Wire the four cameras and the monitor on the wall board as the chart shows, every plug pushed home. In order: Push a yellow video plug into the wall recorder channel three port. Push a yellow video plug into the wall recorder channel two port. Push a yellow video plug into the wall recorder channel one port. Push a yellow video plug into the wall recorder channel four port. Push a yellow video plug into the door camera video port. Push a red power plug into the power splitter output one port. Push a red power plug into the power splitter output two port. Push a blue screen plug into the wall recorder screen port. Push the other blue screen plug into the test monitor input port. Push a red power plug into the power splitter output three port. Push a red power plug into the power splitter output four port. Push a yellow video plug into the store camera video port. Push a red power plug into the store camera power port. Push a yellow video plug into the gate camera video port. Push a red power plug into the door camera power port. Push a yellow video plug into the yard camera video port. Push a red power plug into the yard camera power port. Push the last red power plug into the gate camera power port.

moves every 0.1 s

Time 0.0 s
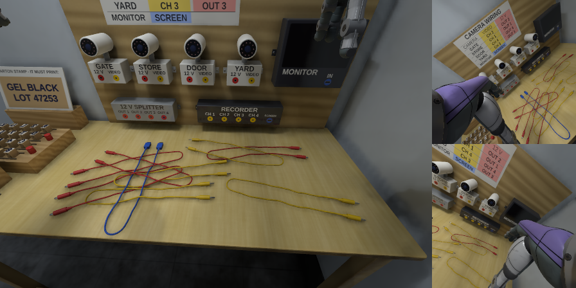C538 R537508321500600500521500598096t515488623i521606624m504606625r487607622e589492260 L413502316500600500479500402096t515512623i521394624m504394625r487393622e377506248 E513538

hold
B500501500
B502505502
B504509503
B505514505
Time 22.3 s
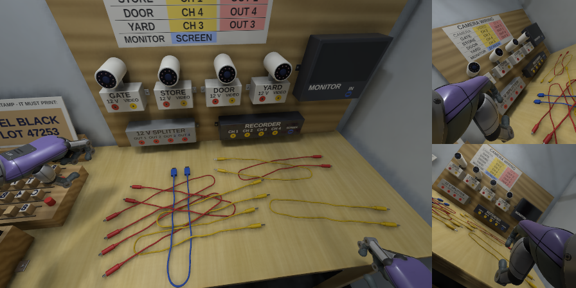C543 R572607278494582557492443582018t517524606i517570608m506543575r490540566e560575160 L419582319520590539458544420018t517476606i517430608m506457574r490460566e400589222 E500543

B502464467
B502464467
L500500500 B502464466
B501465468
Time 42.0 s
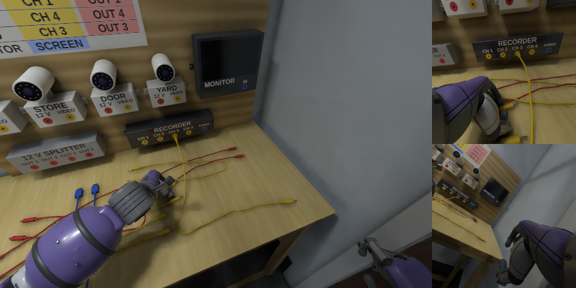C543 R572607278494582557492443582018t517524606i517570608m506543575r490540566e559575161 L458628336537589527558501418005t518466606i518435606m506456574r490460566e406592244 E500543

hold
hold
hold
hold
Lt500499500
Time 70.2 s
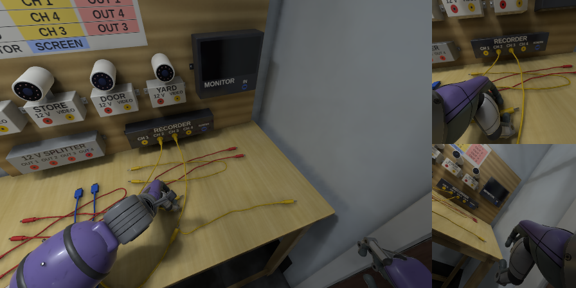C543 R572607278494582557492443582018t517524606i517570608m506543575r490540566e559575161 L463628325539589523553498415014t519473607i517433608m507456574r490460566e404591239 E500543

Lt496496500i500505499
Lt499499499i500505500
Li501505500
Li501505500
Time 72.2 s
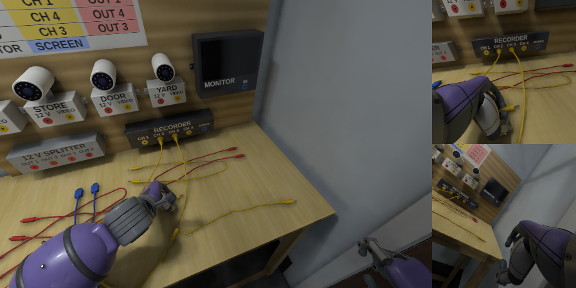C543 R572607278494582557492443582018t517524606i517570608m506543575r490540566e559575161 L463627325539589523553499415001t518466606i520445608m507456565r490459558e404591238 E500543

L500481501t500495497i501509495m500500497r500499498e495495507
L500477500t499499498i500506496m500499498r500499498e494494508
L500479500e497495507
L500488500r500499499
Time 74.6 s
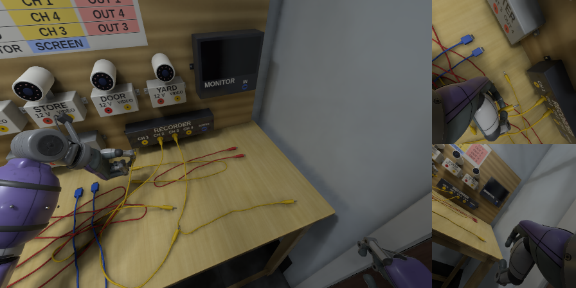C543 R572607278494582557492443582018t517524606i517570608m506543575r490540566e559575161 L437600344580532551538408498001t517466607i519446609m507455563r490457556e406589249 E500543

L510500519499482479500i503512492
L509505521499483480500
L507511523499484482500
L502518524499489489500t501494496i503511493
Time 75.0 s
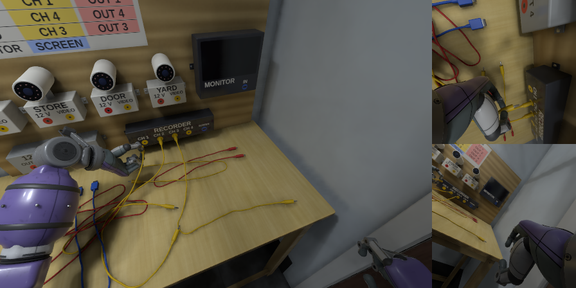C543 R572607278494582557492443582018t517524606i517570608m506543575r490540566e559575161 L439602353573512568512401505001t517466607i519446609m507455563r490457556e416595251 E500543

L496523521500495496500i502510493
L495521518t500496497i502509494
L495514514500500500500t500495496i502510493
L497507509t500493496i500511493
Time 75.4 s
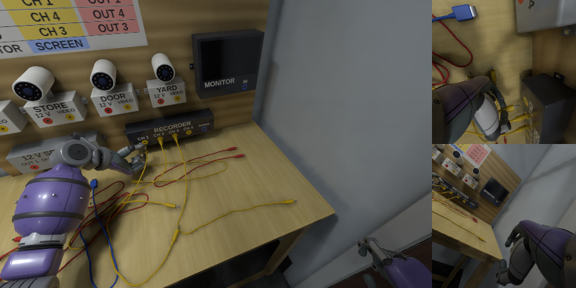C543 R572607278494582557492443582018t517524606i517570608m506543575r490540566e559575161 L437610361570509571508400505001t517466607i521446609m507455563r490457556e419594255 E500543

L498503504t500497497i500508495
Lt500499498i499506496
hold
Li501507496
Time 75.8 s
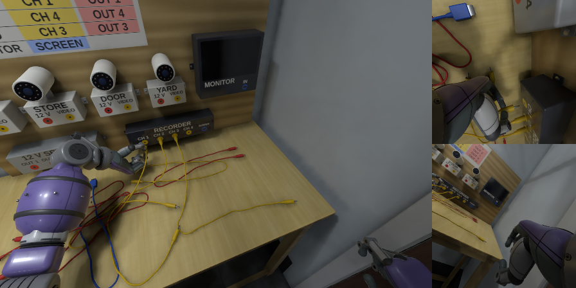C543 R572607278494582557492443582018t517524606i517570608m506543575r490540566e559575161 L437611362570509571508400505002t517467606i519446608m507455563r490457556e419594256 E500543

hold
Lt500497498i501507496
L499500504500499500500
L497500507500498500500i502508495
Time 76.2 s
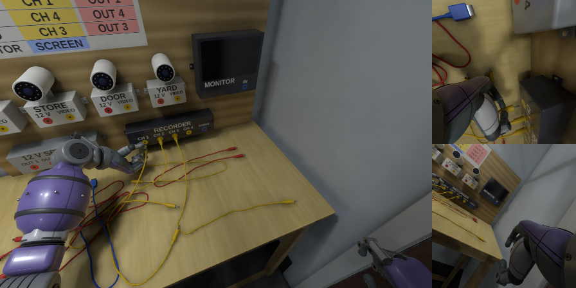C543 R572607278494582557492443582018t517524606i517570608m506543575r490540566e559575161 L436611363569509571508400505001t517467607i519446608m507455563r490457556e420594257 E500543

L497499507t500497498
L497500507
L497500507
L498500505
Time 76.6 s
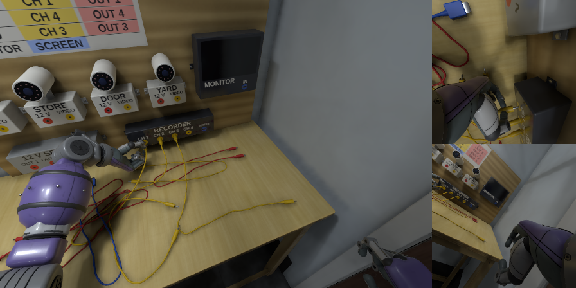C543 R572607278494582557492443582018t517524606i517570608m506543575r490540566e559575161 L435611366569509572508400506001t516467607i520446608m507455563r490457556e420592260 E500543

L499499504t501495496i500510494
L499499503t502493496i501511493
Lt502492495i501512492
Lt503491494i503514491
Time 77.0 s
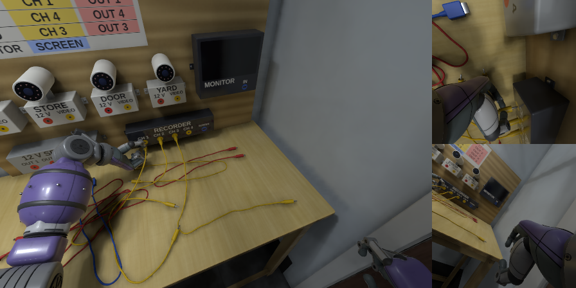C543 R572607278494582557492443582018t517524606i517570608m506543575r490540566e559575161 L435610366569509572508400505001t516466607i519446609m507455563r490457556e420592260 E500543

Lt503489493i503515489
hold
hold
Lt503489493
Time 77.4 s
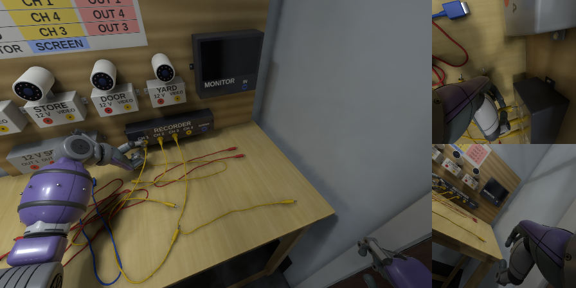C543 R572607278494582557492443582018t517524606i517570608m506543575r490540566e559575161 L435610366569509572508400506001t516466606i519446609m507455563r490457556e420592260 E500543

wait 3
L499499502
hold
L500500503
hold
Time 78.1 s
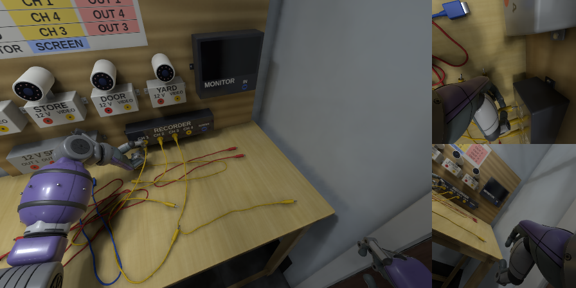C543 R572607278494582557492443582018t517524606i517570608m506543575r490540566e559575161 L435610366569509572508400506001t516466606i519446609m507455563r490457556e420592260 E500543

L498500502
L497500502
hold
L499500503
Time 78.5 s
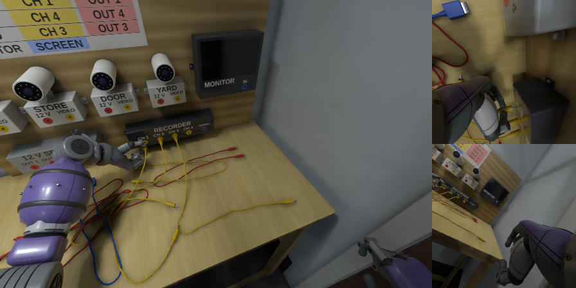C543 R572607278494582557492443582018t517524606i517570608m506543575r490540566e559575161 L435610366569509572508400506001t516466606i519446609m507455563r490457556e420592260 E500543

hold
L499499503
hold
hold
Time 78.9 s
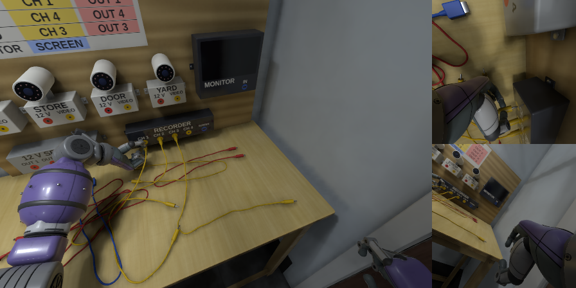C543 R572607278494582557492443582018t517524606i517570608m506543575r490540566e559575161 L435610366569509572508400506001t516466606i519446609m507455563r490457556e420592260 E500543

hold
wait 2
L499500500t504490494
L500500498t504491495i503514490
L502500496i502514491
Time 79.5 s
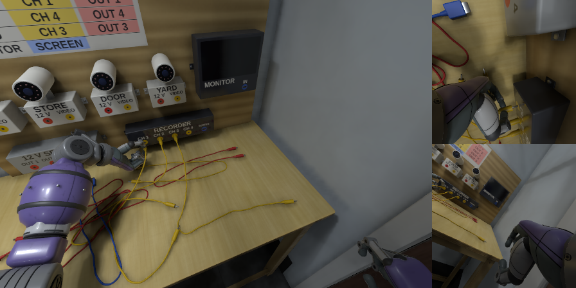C543 R572607278494582557492443582018t517524606i517570608m506543575r490540566e559575161 L435610366569509572508400505001t518466607i519446608m507455563r490457556e420592260 E500543

L502500495t501493496i502511492
Lt500498498i502508495
Lt500499499i501507496
Li501507495
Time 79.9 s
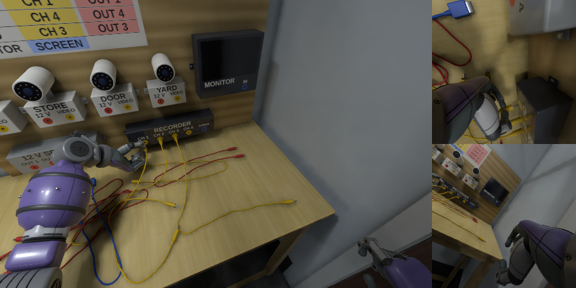C543 R572607278494582557492443582018t517524606i517570608m506543575r490540566e559575161 L436610365569509572508400505001t519467607i520446609m507455563r490457556e420593258 E500543

hold
hold
hold
L500500502502501500500t500497498
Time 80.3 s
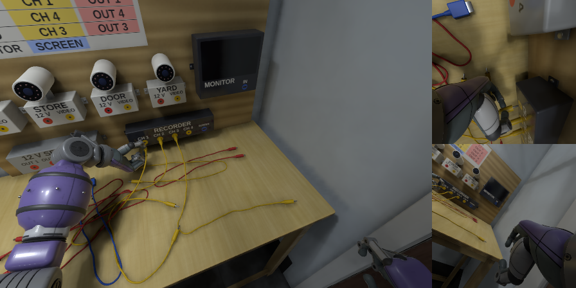C543 R572607278494582557492443582018t517524606i517570608m506543575r490540566e559575161 L436610365569509572508400505002t519467607i520446608m507455563r490457556e420593258 E500543

L499500504504502500500i501508495
L498500505
L497500506
L498499505t501496497i500509494
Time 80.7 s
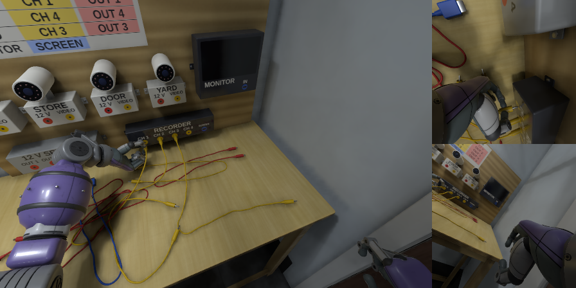C543 R572607278494582557492443582018t517524606i517570608m506543575r490540566e559575161 L435610366570507571508400502002t518467607i521446608m507455563r490457556e420592260 E500543

Lt501494496i500511493
Lt501493495i500512492
Lt502491495i501513491
Lt502490494i503514490
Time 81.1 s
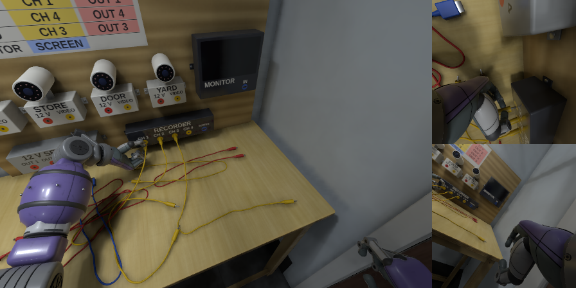C543 R572607278494582557492443582018t517524606i517570608m506543575r490540566e559575161 L435610367570507571508400502001t518467607i519446609m507455563r490457556e420592260 E500543

Lt502488493i503515488
Lt501491494i503514490
Lt501492495i503512491
Lt501491495i503514490
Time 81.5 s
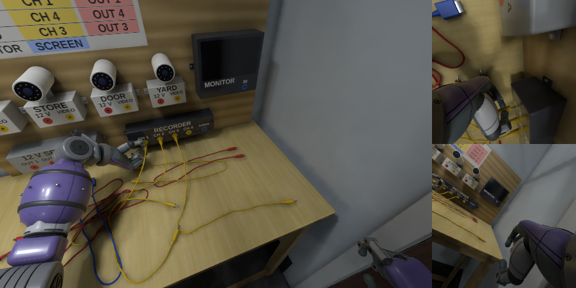C543 R572607278494582557492443582018t517524606i517570608m506543575r490540566e559575161 L435610367570507571508400502001t518466607i519446608m507455563r490457556e420592260 E500543

Lt501489494i503515489
Lt501489493
hold
Li503516488
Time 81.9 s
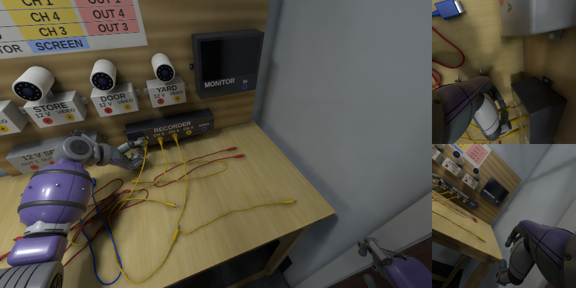C543 R572607278494582557492443582018t517524606i517570608m506543575r490540566e559575161 L435610367570507571508400502001t518466607i519446608m507455563r490457556e420592260 E500543

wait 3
L499499501
L498500501
L499500501
L501500502
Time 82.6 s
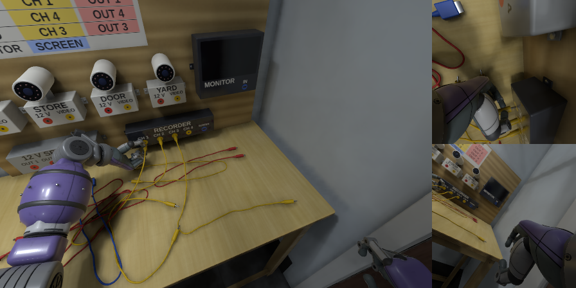C543 R572607278494582557492443582018t517524606i517570608m506543575r490540566e559575161 L435611367570507571508400502001t518466607i519446608m507455563r490457556e420592260 E500543

L501499502
L499499502
hold
hold
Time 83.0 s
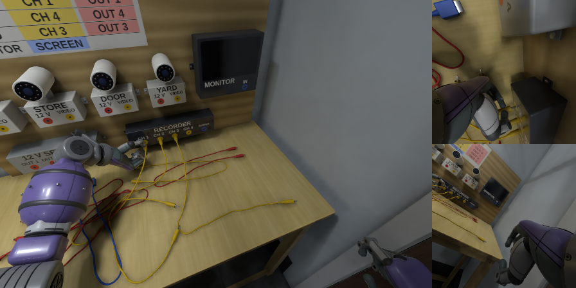C543 R572607278494582557492443582018t517524606i517570608m506543575r490540566e559575161 L435611367570507571508400502001t518466607i519446608m507455563r490457556e420592260 E500543

hold
hold
L498499503t501487493i504517487
L498498505t501486491i504519485
L498498506t501485491
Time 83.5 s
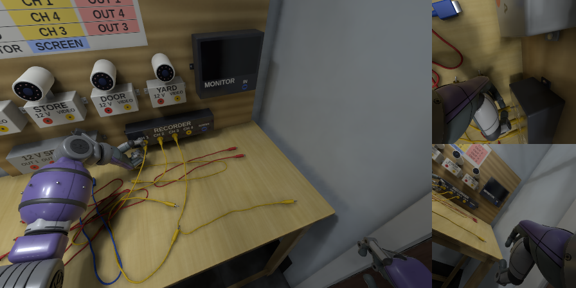C543 R572607278494582557492443582018t517524606i517570608m506543575r490540566e559575161 L434611368570507571508400502001t517466607i519446608m507455563r490457556e420591261 E500543

L497498506
L497498507
L497497507
L497497507
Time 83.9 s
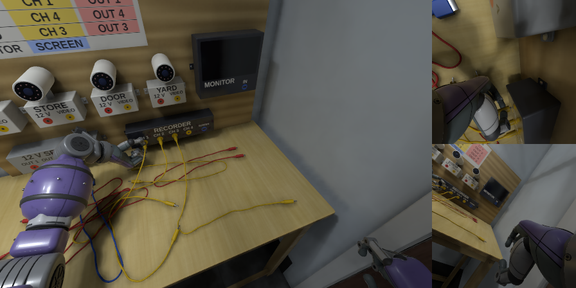C543 R572607278494582557492443582018t517524606i517570608m506543575r490540566e559575161 L434610370570507571508400502001t516466606i519445609m507455563r490457556e420590263 E500543

L497497508
L497497507
hold
hold
hold
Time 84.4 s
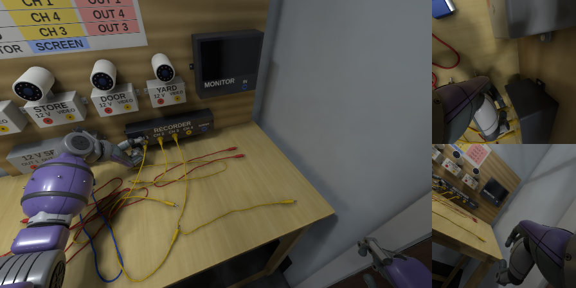C543 R572607278494582557492443582018t517524606i517570608m506543575r490540566e559575161 L433610370570507571508400503000t515465606i519445609m507455563r490457556e420589264 E500543

L499498502t502493497i502511493
L500499500500500500500t501500500i500501500
Lt500501500i500499500
L500498501t499502500i497499499
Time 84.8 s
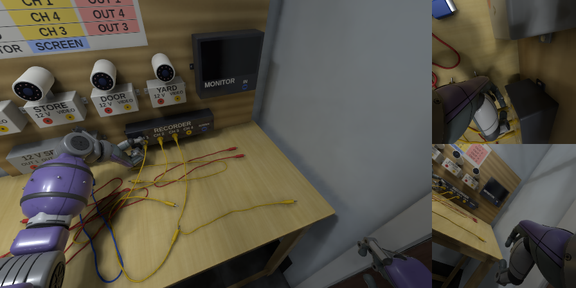C543 R572607278494582557492443582018t517524606i517570608m506543575r490540566e559575161 L434610370570507571507400503002t516466606i519443610m507455563r490457556e420590264 E500543

Lt499503500i499498499
L502500499t499503500i499498499
L503500494t501507500i498490499m500501504r500501504
L505501488t502505500i498490498m500501506r500502506
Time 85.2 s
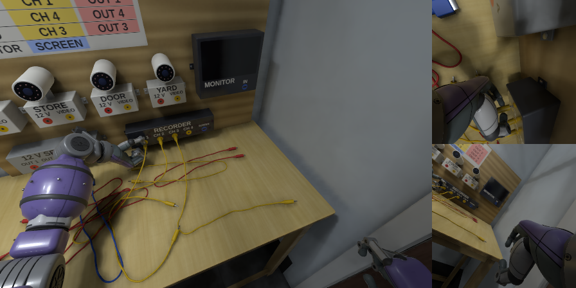C543 R572607278494582557492443582018t517524606i517570608m506543575r490540566e559575161 L434610369570507571508400503008t515470606i518439609m507455563r490458556e420590263 E500543

L506501486t502502501m500500506r500502508
L505500488i500499500m499500506
L503500493i500502500m499500505r500500505
Lt501499500m500501504r500500504
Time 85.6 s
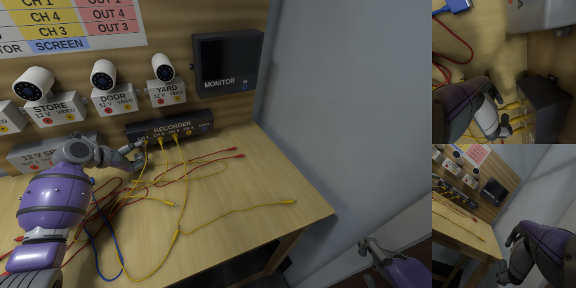C543 R572607278494582557492443582018t517524606i517570608m506543575r490540566e559575161 L436610364570507571508400503013t517472607i517433608m506456572r490460565e420593258 E500543

Lm500500502
Li500501500m500500502r500500502
Lm500500501
Lt500497499i500503500r500500499
Lt500496499i501505500
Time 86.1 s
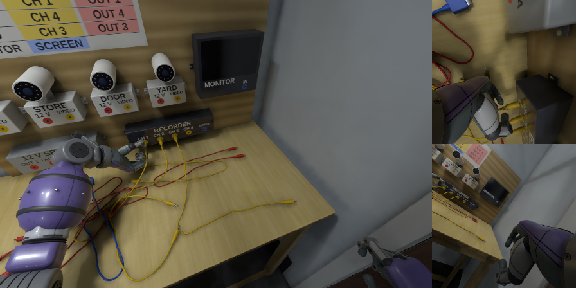C543 R572607278494582557492443582018t517524606i517570608m506543575r490540566e559575161 L436610364570507571508400503010t518470606i518435608m506457574r490460567e420593258 E500543

Lt500496500
Li501505500
Lt500498500i500505500
Lt500498500i500505500
